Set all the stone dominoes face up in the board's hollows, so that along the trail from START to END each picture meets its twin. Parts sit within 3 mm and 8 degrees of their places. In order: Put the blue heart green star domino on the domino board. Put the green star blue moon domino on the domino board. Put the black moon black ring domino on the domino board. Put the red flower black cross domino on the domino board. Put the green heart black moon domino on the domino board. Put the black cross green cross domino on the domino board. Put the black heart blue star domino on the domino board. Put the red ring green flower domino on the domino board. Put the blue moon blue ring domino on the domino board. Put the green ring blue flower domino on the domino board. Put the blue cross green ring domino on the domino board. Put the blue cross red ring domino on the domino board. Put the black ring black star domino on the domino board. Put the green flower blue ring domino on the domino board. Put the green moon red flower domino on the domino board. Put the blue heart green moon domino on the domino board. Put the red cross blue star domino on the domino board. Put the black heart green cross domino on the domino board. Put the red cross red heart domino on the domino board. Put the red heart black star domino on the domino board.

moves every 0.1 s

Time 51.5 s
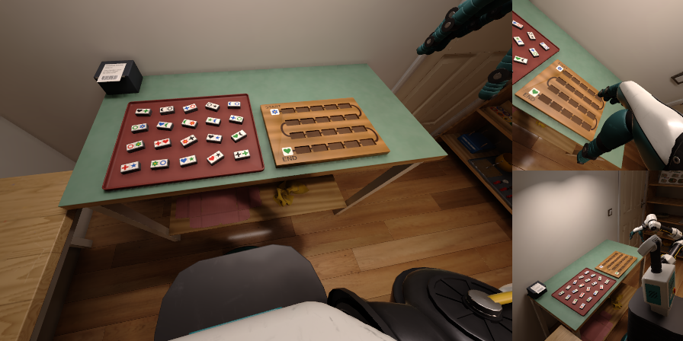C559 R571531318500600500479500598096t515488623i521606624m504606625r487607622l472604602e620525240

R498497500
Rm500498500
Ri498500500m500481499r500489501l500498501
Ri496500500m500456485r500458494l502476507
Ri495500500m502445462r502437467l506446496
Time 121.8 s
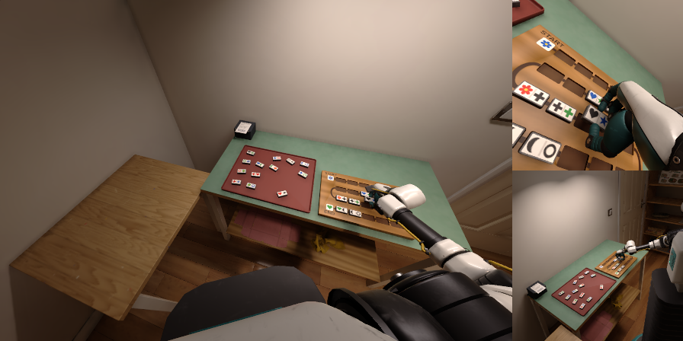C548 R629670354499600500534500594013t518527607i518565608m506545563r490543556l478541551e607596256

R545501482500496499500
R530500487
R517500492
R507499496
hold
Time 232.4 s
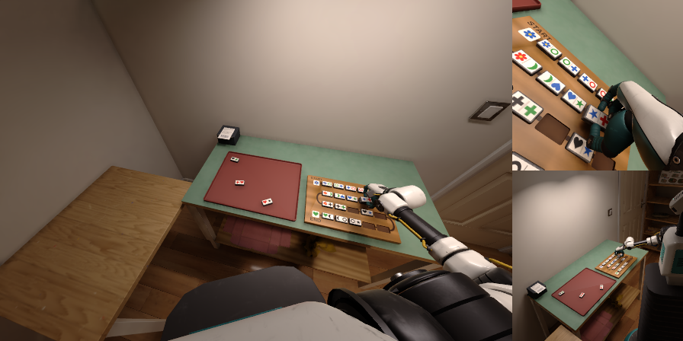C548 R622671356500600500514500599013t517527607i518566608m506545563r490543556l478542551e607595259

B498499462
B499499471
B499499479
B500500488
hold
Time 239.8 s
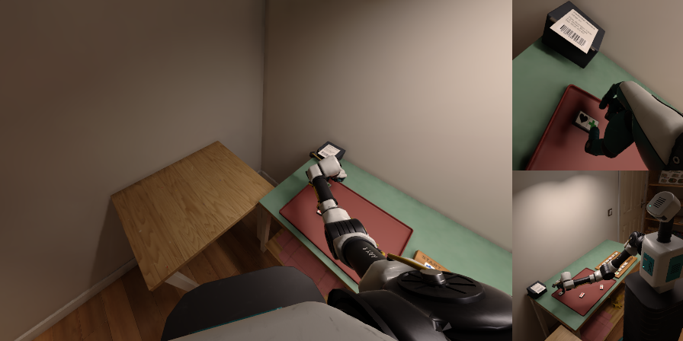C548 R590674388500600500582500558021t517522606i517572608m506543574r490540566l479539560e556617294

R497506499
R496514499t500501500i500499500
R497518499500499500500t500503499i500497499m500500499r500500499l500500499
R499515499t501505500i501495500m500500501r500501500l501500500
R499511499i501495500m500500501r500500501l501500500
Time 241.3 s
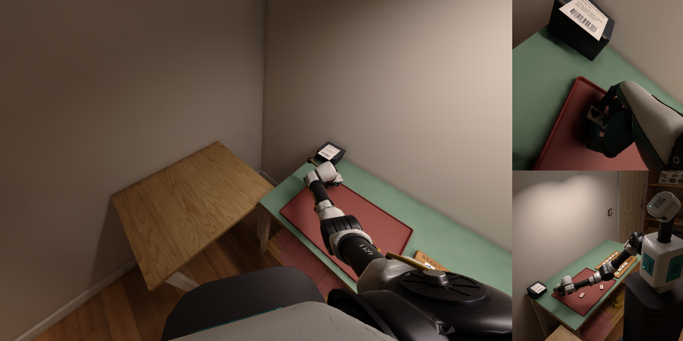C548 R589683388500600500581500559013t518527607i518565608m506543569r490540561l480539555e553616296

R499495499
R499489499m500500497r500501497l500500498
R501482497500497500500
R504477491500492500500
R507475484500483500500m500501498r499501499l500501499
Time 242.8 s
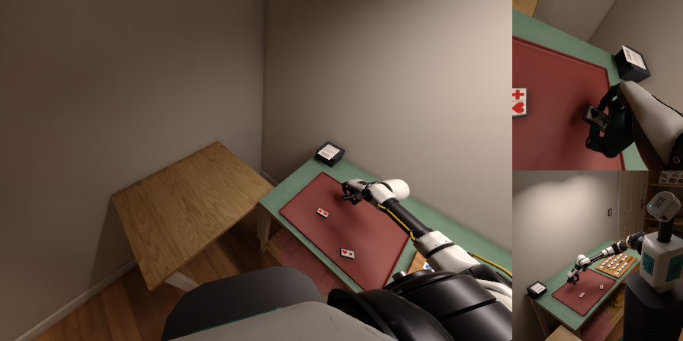C548 R602669359500600500471500596013t518527607i518565608m506545563r490543556l478541551e606597259

R511497479500474500500
R511497480500475500500
R511497479500474500500
R512497477500472501500
R513497474500469501500
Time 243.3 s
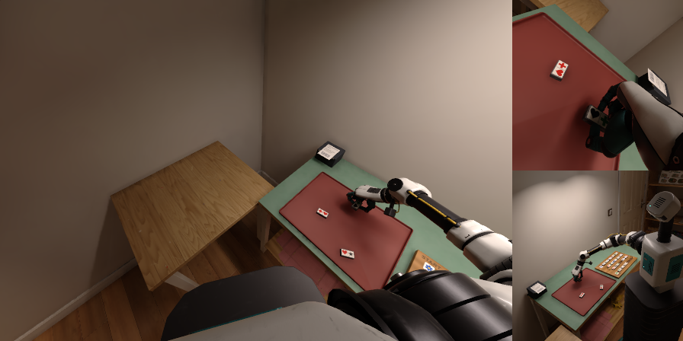C548 R608669347501600500430500572013t518527607i518565608m506545563r490543556l478541551e612584261

R514497472500465501500
R515497470500462500500
R515498468499461500500
R515499467499461500500
R514500467499461500500
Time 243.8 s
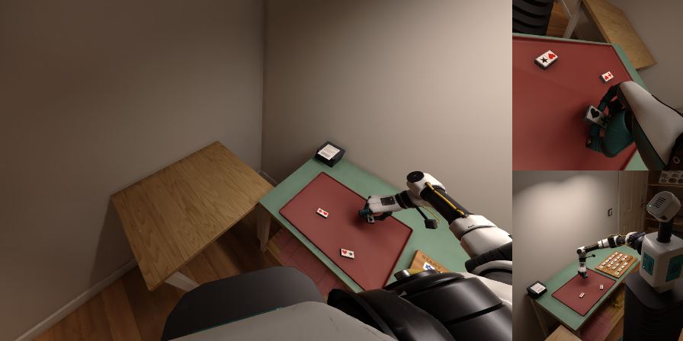C548 R614669334500600500402500520013t518527607i518565608m506545563r490543556l478541551e610587266

R514501467499460500500
R515501467499460500500
R515501466499461500500
R515501466499462499500
R513501469499464499500
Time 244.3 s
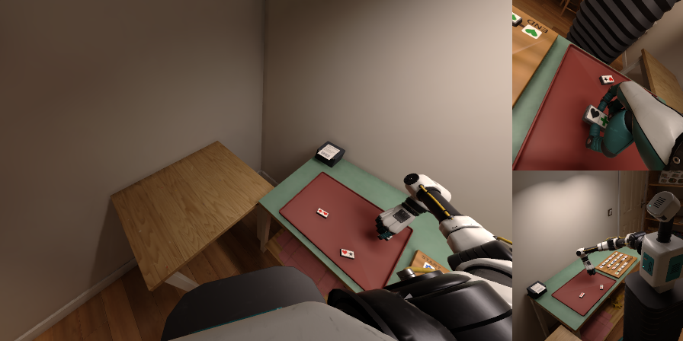C548 R623670317499600501412500452013t518527607i518565608m506545563r490543556l478541551e607591268

R511501474500469499500
R508500481500478500500
R504499488499487500500
R501498495
R499498498
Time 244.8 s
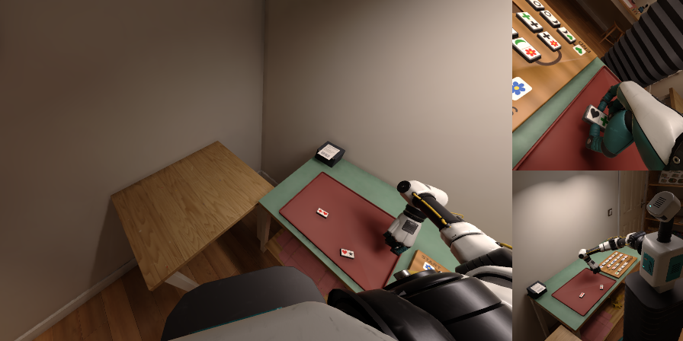C548 R627671308499600500439500421013t518527607i518565608m506545563r490543556l478541551e608591264

R499498499500500499500
hold
hold
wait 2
R498497500
R497497501
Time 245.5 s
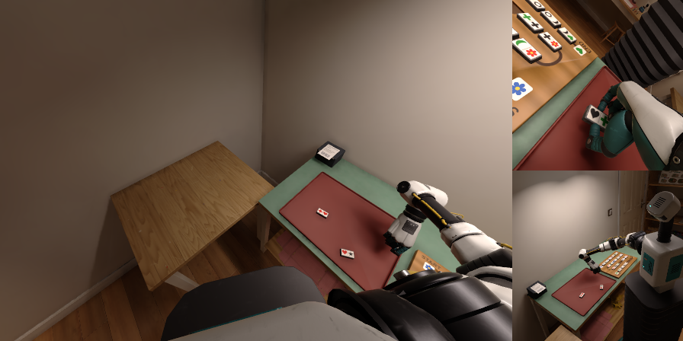C548 R627671307500600500439500421013t518527607i518565608m506545563r490543556l478541551e608591264

hold
hold
hold
B498499499
B493497497
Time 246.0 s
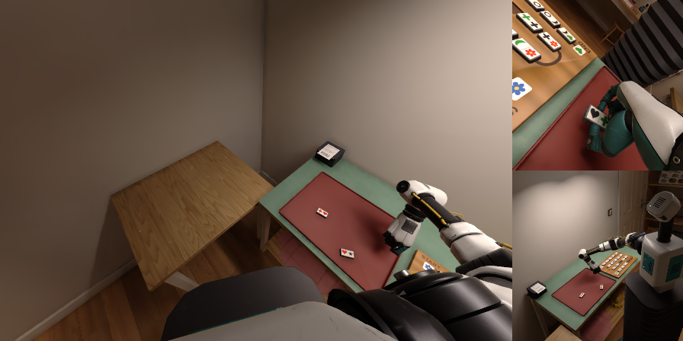C548 R627671308500600500439500421013t518527607i518565608m506545563r490543556l478541551e608591264

B485495492
B476492488
B469489484
B462486480
B457485478
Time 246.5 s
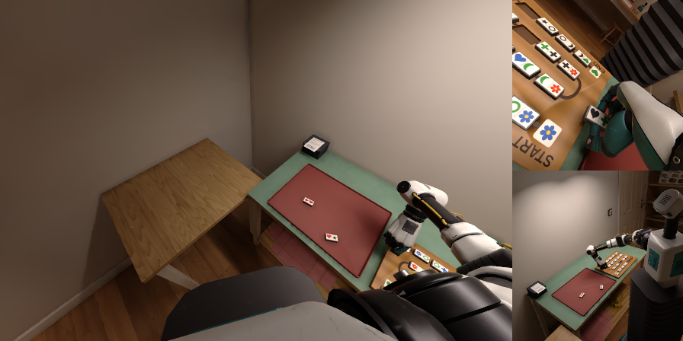C548 R628671307500600500439500421013t518527607i518565608m506545563r490543556l478541551e607591266

B455485477
B454484476
B455484476
B458486478
B462487480
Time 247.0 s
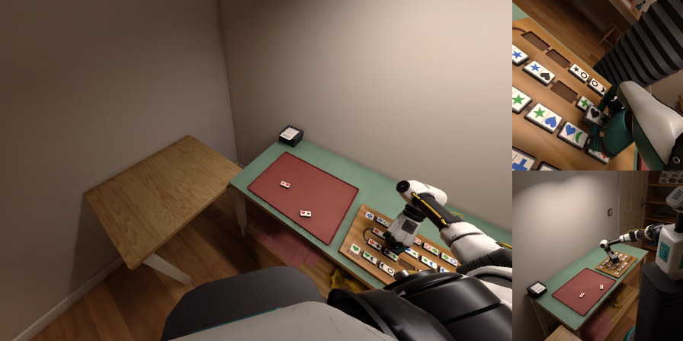C548 R627671308500600500439500421013t518527607i518565608m506545563r490543556l478541551e608591265

B468489483
B476491488
B484494492
hold
hold
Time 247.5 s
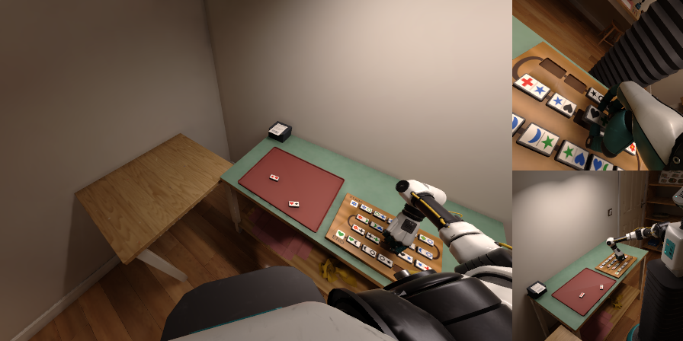C548 R626671309500600500439500421013t518527607i518565608m506545563r490543556l478541551e607591266

hold
hold
hold
hold
hold
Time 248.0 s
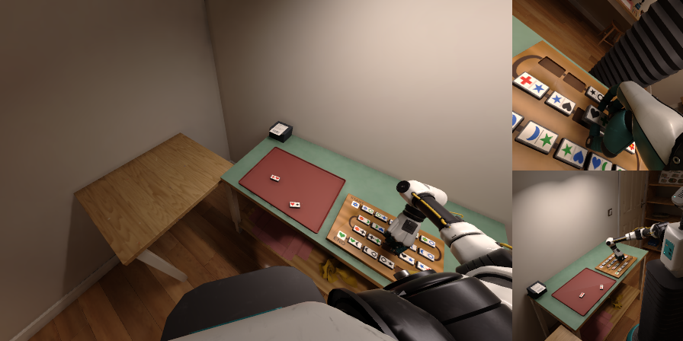C548 R627671308500600500439500421013t518527607i518565608m506545563r490543556l478541551e608591264

hold
hold
R499502498
R500507495499500499500
R500510495
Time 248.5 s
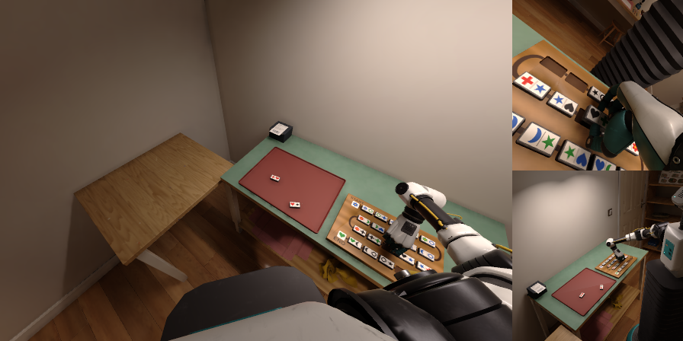C548 R627673307501600499439500421013t518527607i518565608m506545563r490543556l478541551e607592264

R499510496499499499500
R499508498
R498507499
R498505499
R498504499
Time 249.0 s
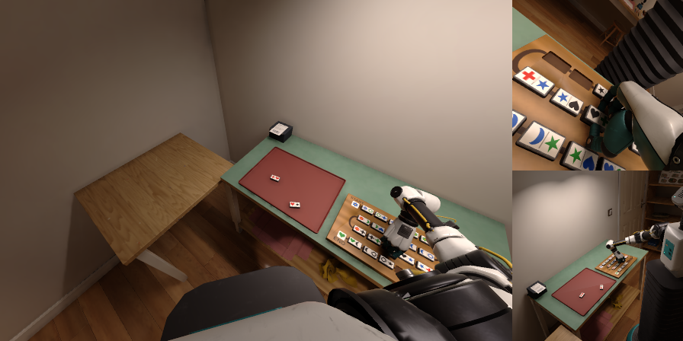C548 R628678306501600498440500420013t518527607i518565608m506545563r490543556l478541551e604598266

R499504499
R499504499
hold
hold
hold
Rt501505498i501493497
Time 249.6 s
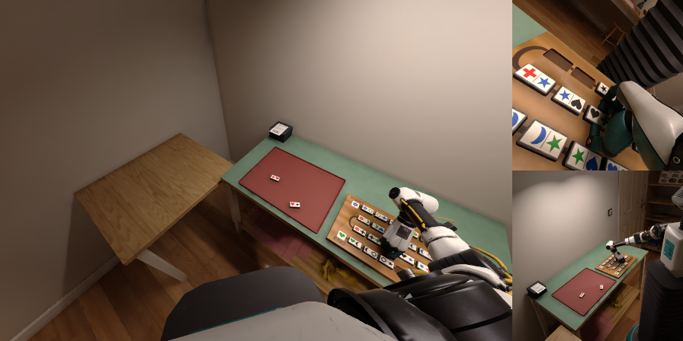C548 R628680306501600499440500420013t518527607i518566608m506545563r490543556l478541551e602599267

Rt500502499i500497499
R498496499t500499500i500501500
R498495499t500497500i500503500
R499491500t499496500i500503500
R498486501500501500500t500499500i500501500
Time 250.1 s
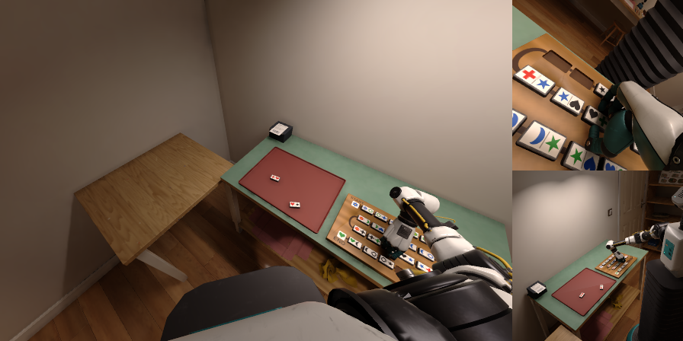C548 R628678306502600499440500420018t517524607i518568608m506545563r490543556l478541551e603598266

R492480505500506500500t499498500i499504500m500499505r500500503l501498502
R483479512500512500500m500499506r500499504l500498505
R472481522500521500500m500500506r500498507l500499504
R463486531501529501500i500500499m500500506r500499504l500500503
R457491537501535501500m500499505r500500503
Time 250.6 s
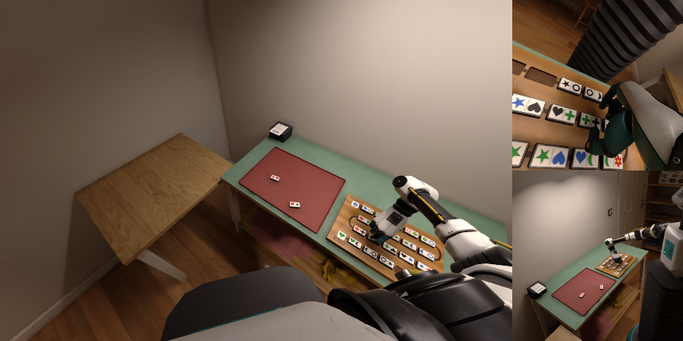C548 R616670316501600499417500445021t517522607i517571608m506544571r490541563l478539556e607592266

R454494540500537500500m500499504r500500502l501500502
R451496541500538500500r500500502
R451497541501538501500l500500502
R453498539501538501500r500499501l500500502
R452498539501538500500r500499501
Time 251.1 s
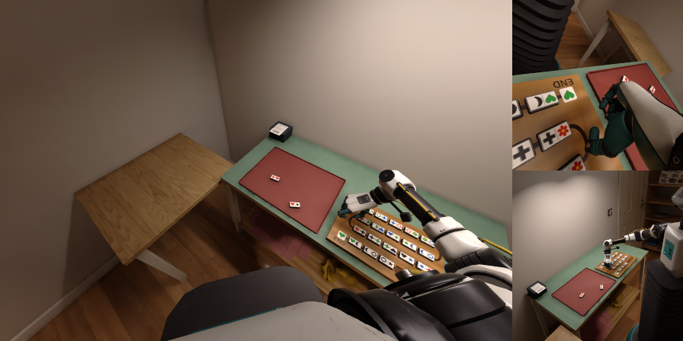C548 R594669335500600498400500501020t517522607i517571607m506543574r490541565l478539558e606594265

R454499538501536500500r500499501
R456500537502534500500l500500501
R458500536502533500500
R458500536501533500500
R458500536501533499500
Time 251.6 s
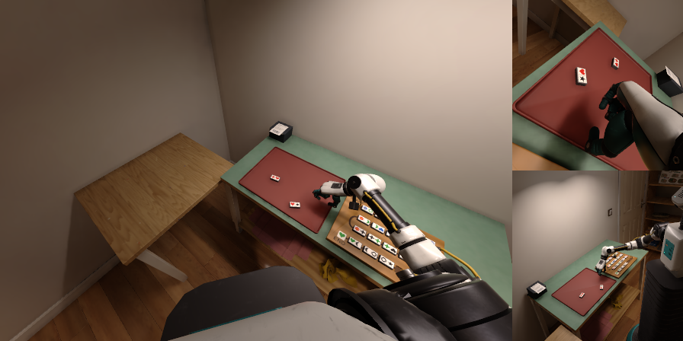C548 R570670356499600498422500563020t517522607i517571607m506543574r490540566l478539560e596608264

R459501535501532499500
R459501535501532499500
R459501535501533499500
R460501535501533499500
R460502535501532498500
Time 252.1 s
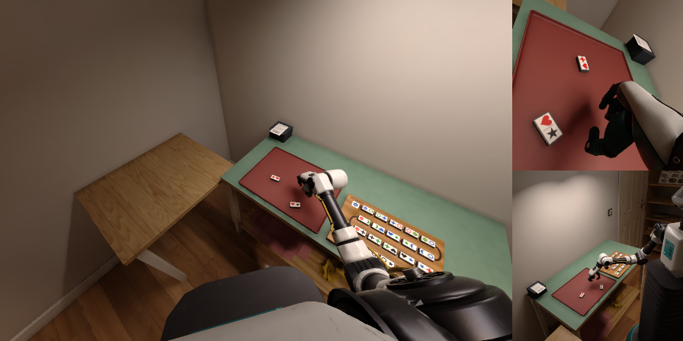C548 R551671373498600499469500595020t517522607i517571607m506543574r490540566l478539560e566626270

R458503536500533498500
R457503535500533498500
R457503534500533498500
R458502533501531498500
R463502530501528498500
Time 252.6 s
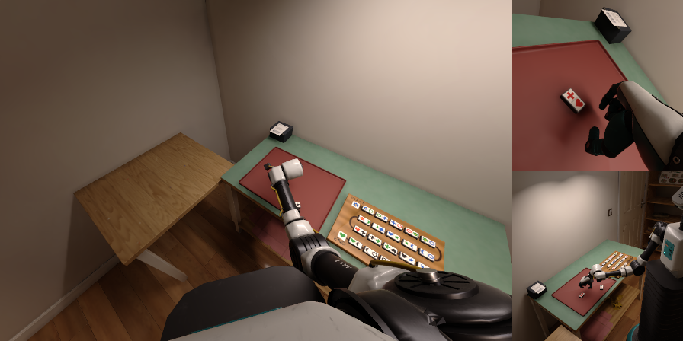C548 R531673391499600500525501597020t517522607i517571607m506543574r490540566l478539560e532624286

R469501525501523499500
R477501517500517499500
R485500510500511499500
R492499504
hold
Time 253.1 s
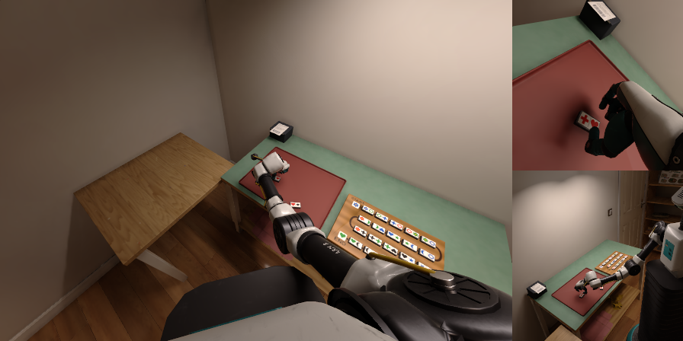C548 R523674398500600499546501589020t517522607i517571607m506543574r490540566l478539560e521614297

hold
hold
R499498499
hold
hold
R500498498
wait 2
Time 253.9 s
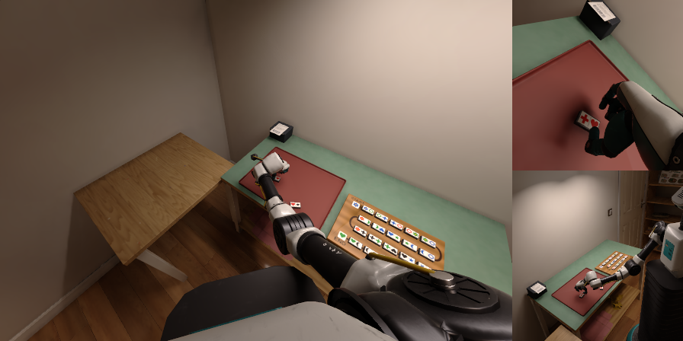C548 R523674398500600500546500589020t517522607i517571607m506543574r490540566l478539560e521615297

hold
R500507499
R500515498501500500500t500501499
R500518498t500503499i500497500m500500499r500500499l501500499
R499516499t501505500i501496501m499500500r500500501l501500500
